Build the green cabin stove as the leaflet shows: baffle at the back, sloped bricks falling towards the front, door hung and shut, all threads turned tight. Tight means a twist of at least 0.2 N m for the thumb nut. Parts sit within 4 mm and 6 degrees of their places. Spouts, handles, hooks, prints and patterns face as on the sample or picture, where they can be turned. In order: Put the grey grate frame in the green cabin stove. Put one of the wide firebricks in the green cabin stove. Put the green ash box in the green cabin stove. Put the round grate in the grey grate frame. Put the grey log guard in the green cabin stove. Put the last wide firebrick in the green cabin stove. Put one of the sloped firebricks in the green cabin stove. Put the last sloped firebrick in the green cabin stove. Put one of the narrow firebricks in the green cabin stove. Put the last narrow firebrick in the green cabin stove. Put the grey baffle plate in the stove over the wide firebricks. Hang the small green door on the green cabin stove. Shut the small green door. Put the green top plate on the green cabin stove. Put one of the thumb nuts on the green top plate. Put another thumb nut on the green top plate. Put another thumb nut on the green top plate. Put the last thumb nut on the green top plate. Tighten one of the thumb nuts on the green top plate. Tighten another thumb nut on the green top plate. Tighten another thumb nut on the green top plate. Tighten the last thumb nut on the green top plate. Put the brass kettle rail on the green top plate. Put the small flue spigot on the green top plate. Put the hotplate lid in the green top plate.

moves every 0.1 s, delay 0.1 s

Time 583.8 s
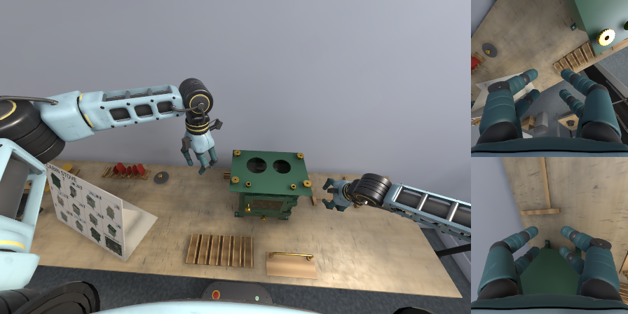C550 R593653323504591540483540410032t519476631i519525631m481524631r481476631e628566244 L473611328490599490577501436033t519524631i519475631m481476631r481525631e412550294

L475495500503456499500
R499500499 L476495500503457500500
L477495500503457500500
L477495500502457500500e483495486
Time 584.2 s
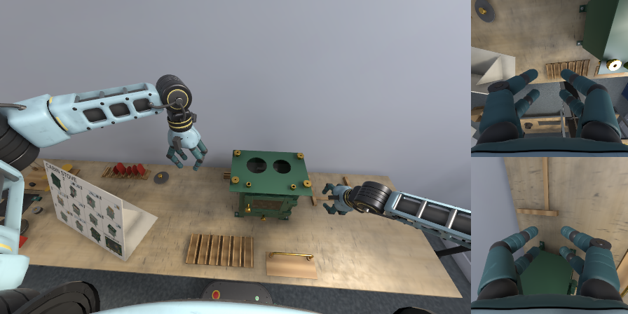C550 R595658322502591542495542410032t519476631i519525631m481524631r481476631e628567243 L464609328498599490599500490033t519524631i519475631m481476631r481525631e403550288

L477495500502457501500e484496486
L477495500502457501500e483498485
L476495501502456502500e485499486
L476496501502456502500e486498486
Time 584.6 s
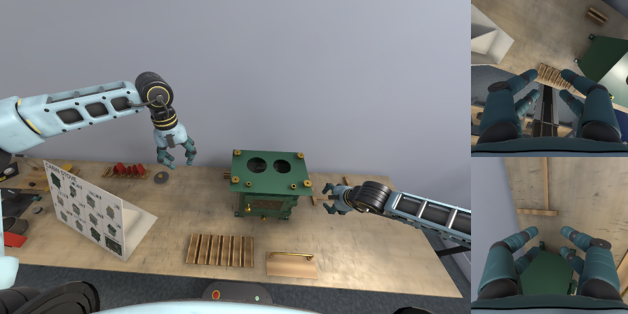C550 R595658322502591542494542410032t519476631i519525631m481524631r481476631e628567243 L458607329502600492594501535033t519524631i519475631m481476631r481525631e397549283

L477496501502456502500
L477495500502457502500
L478495500502457503500
L478495500502457503500
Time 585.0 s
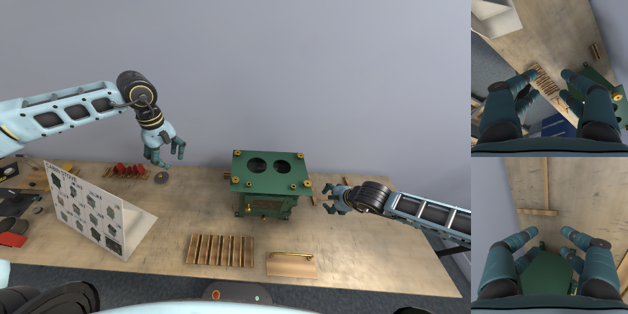C550 R595658322502591542494542410032t519476631i519525631m481524631r481476631e628567244 L450606329503600496564501577033t519524631i519475631m481476631r481525631e392549278

L480495500502461503500
L483496500501468502500
L488497500501478501500
L494498500500488501500
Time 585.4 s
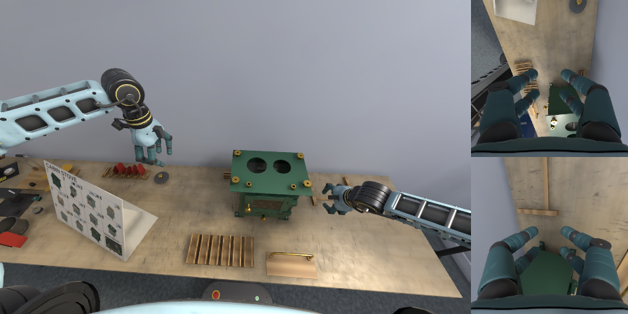C550 R595658322502591542494542410032t519476631i519525631m481524631r481476631e628567244 L442604330501600500515500599033t519524631i519475631m481476631r481525631e389549274

L497499499
hold
hold
hold
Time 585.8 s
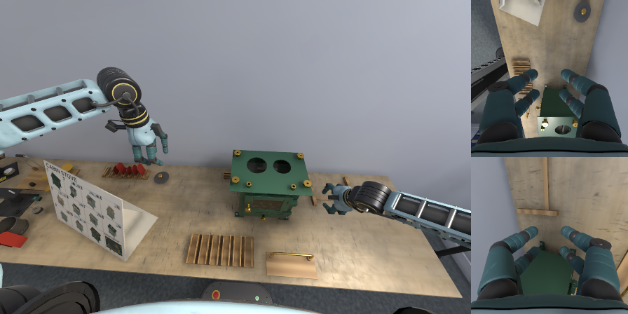C550 R595658322502591542494542410032t519476631i519525631m481524631r481476631e628567244 L440604330500600500505500600033t519524631i519475631m481476631r481525631e389549273

hold
hold
R500500500
hold
hold
R500500499
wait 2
B498502500
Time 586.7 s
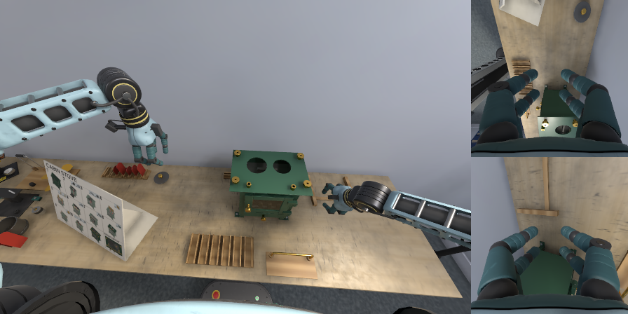C550 R595658322502591542494542410032t519476631i519525631m481524631r481476631e628567244 L440604330500600500505500600033t519524631i519475631m481476631r481525631e389549273

B491508500
B482516500
B473524500
L495499494501500499500 B465531500
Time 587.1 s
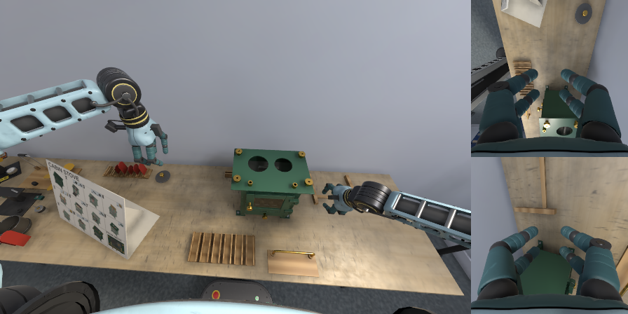C550 R594659321502591542494542409032t519476631i519525631m481524631r481476631e626567242 L440604329499600499505501600033t519524631i519475631m481476631r481525631e386549271

B459537500
B455541500
B454542500
B454542500
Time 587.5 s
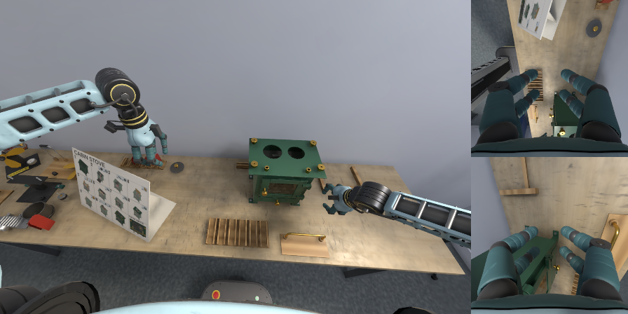C550 R595658322502590542494543410032t519476631i519525631m481524631r481476631e625567241 L440604329500600500505500600033t519524631i519475631m481476631r481525631e385549270

B455540500
B459536500
B465531500
B473525500
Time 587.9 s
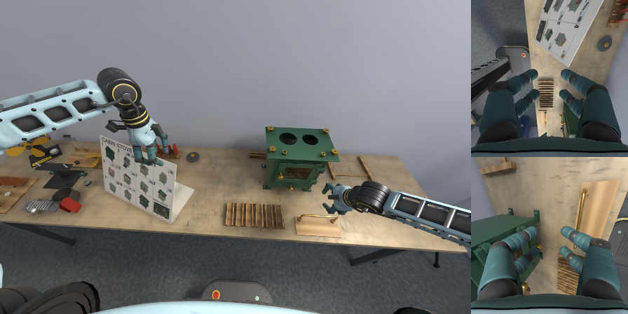C550 R595658322503591542494542410032t519476631i519525631m481524631r481476631e626567242 L441604330500600500505500600033t519524631i519475631m481476631r481525631e387549271

B481517500
B490509500
hold
hold
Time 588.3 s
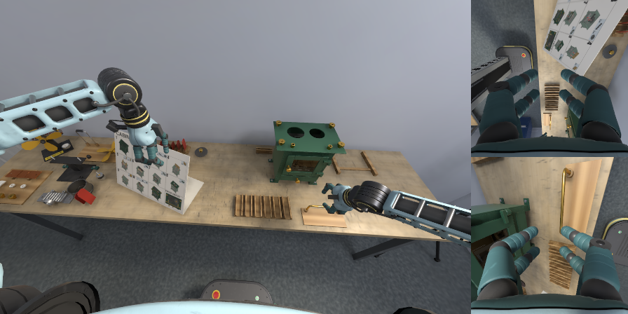C550 R596658323503590543495543410032t519476631i519525631m481524631r481476631e629567245 L441604331501600500505500600033t519524631i519475631m481476631r481525631e390549275

hold
L499499498
hold
hold
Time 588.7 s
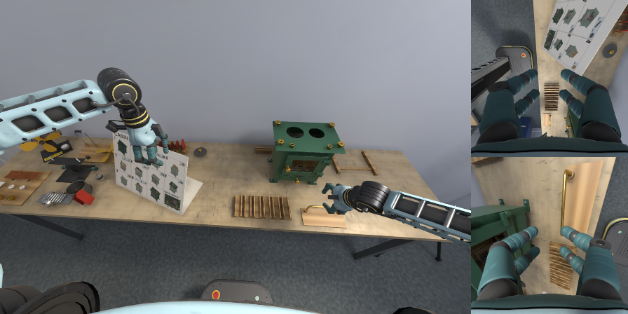C550 R595658322502591542494542410032t519476631i519525631m481524631r481476631e627567243 L440604330500600500505500600033t519524631i519475631m481476631r481525631e388549272

hold
hold
R502502500m500499500
R510508497t500502499i500496499m500495499r500504499
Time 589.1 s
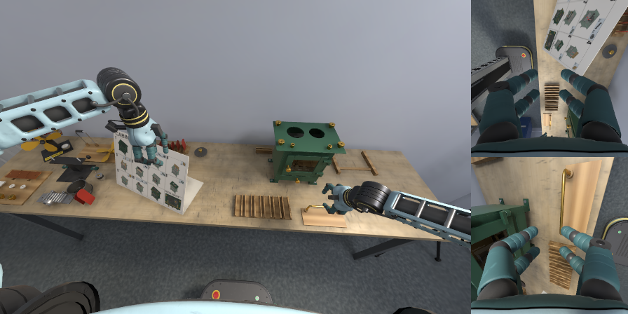C550 R595658322503591542494542410032t519476631i519525631m481524631r481476631e628567244 L440604330500600500505500600033t519524631i519475631m481476631r481525631e389549273

R519517495t500511497i500483495m500482495r500518495
R525525494t500503500i500495499m500494499r500506499
R525530494t500512497i500482494m500482494r500518494
R519530496t500497502i500506503m500507503r500493503
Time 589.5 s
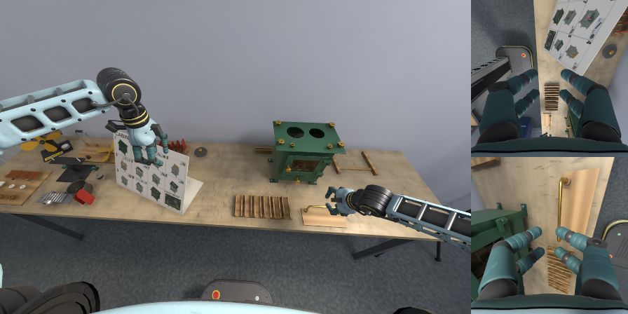C550 R600663321502591542494542410016t519482629i519515628m481514629r481486628e628568243 L440604330500600500505500600033t519524631i519475631m481476631r481525631e389549273

R511527497m500508503r500492503
R504518498
R500508498t500497501
hold
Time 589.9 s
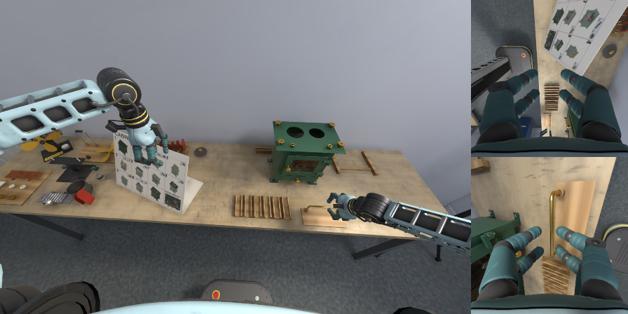C550 R605673320502591542494542410022t519480631i519519631m481518631r481481631e627571245 L440604330500600500505500600033t519524631i519475631m481476631r481525631e388549273

hold
hold
hold
hold
R501509503500499500500
